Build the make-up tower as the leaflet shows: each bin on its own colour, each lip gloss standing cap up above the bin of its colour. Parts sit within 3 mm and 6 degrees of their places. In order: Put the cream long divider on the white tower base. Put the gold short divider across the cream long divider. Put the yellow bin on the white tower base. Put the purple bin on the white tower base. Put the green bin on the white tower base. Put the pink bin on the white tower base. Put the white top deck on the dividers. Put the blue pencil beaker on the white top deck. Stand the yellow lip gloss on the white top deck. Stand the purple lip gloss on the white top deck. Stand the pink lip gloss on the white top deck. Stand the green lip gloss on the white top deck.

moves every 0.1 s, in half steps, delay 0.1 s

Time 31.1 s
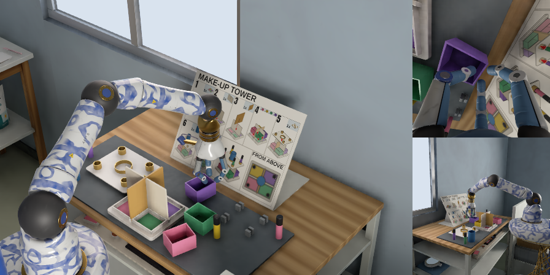C535 R493818645500600500578500562023t500481646i518510646m483510646e424726613

R500504500t500505500i496498500m504498500
Rt500505500i496498500m504498500
R500500500i496498500m504498500
Rt500505500i496498500m504498500
Rt500505500i496498500m504498500
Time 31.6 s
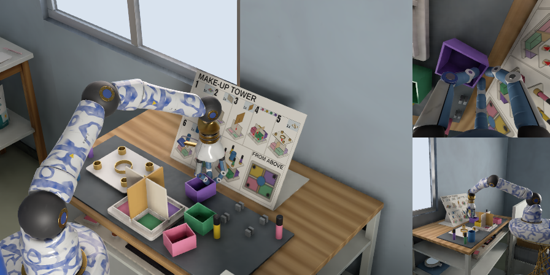C535 R493819645500600500578500562010t500488647i512507647m489507646e424727613

Rt500505500i496498500m504498500
Rt500499500i496497500m504497500
Ri500499500m505496500
R499494499m505496499
R497470492500510500500t500508497i493495496m506495496
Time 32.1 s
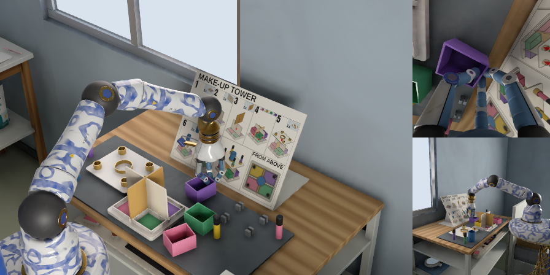C535 R493819645500600500578500562005t500488647i509506647m493505648e424727613

R493440482500524500500t500519490i478487485m519488484
R486414466500544500500t500529481i468482472m529482471e463450486
R478404452500562500500t500530478i467480468m532480467e452442483
R475404443500572500500t500529479m531481469e451442479
R472410440499576501500e452448477
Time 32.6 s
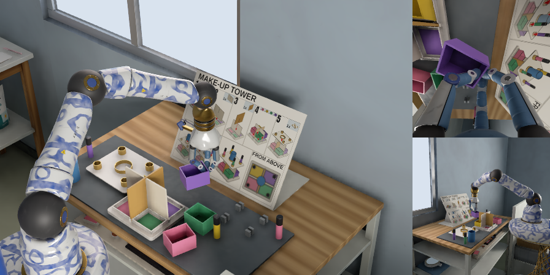C535 R489801637501600501595499531000t500491646i506504645m496504645e417716610

R471420439499578501500e453456479
R468428439499580501500e452460480
R465442436499582501500e449468483
R459462436499582501500e449478488
R456506445499572501500
